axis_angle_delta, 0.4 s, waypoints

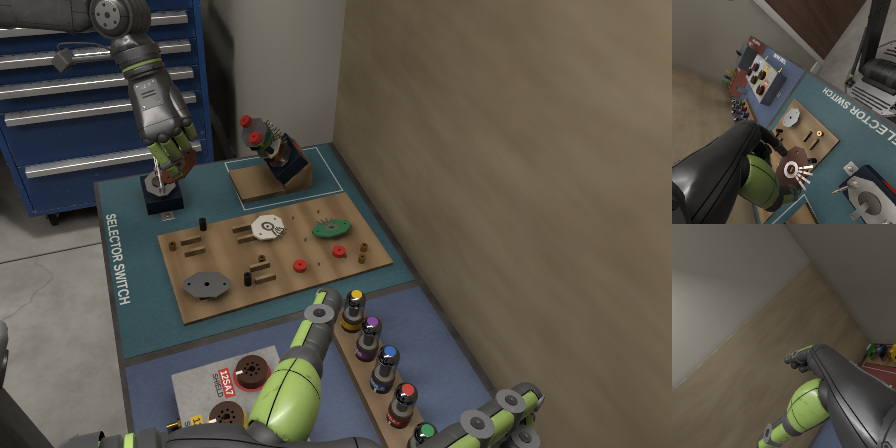R 448 -292 436, 82 56 -14, 57 -82 6, 96, tips 15 -12 123, 21 106 124, 4 106 125, -13 107 122, -28 104 102. L 390 304 144, 30 8 -95, 7 99 11, 26, tips 15 -19 124, 16 -75 125, 6 -45 63, -11 -42 56, -22 -42 51. Base. Camera 328 -418 684, 32 65 -69, 92 -37 9

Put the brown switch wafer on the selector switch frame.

right position: -0.1 0.0 0.0; rotation: -0.02 0.00 1.00 0.4
left position: -2.4 5.4 0.9; rotation: -0.22 0.25 0.94 33.6; gripper: 1.1; thumb: 0.1 -1.9 -0.4; index: 0.1 1.7 -0.4; middle: 0.0 0.0 0.1; ring: 0.1 0.0 0.1; little: 0.1 0.0 0.1
base: 0.0 0.0 0.0
